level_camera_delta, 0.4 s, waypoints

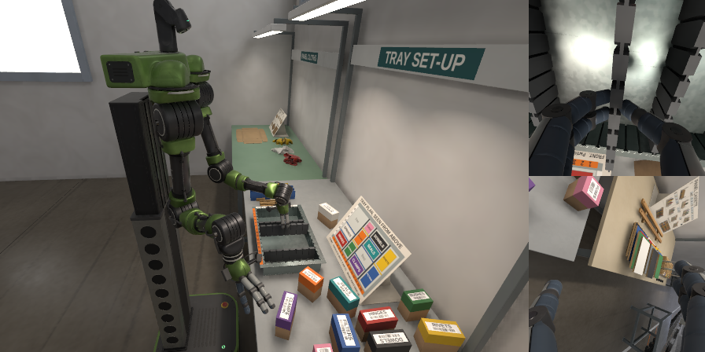R -9 656 485, 49 63 -60, 40 -77 -49, 126, tips 0 -75 146, 12 74 147, -12 74 147. L 123 835 1096, 13 99 -5, -11 7 99, 6, tips 0 11 145, 12 -13 146, -12 -13 147. Base. Camera 1791, 1 45 89, 100 -2 0

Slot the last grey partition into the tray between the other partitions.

R501500500500500499500t500500500i500500500m500500500 L499537500500500500494t500477488i500520491m500522490 B500500500
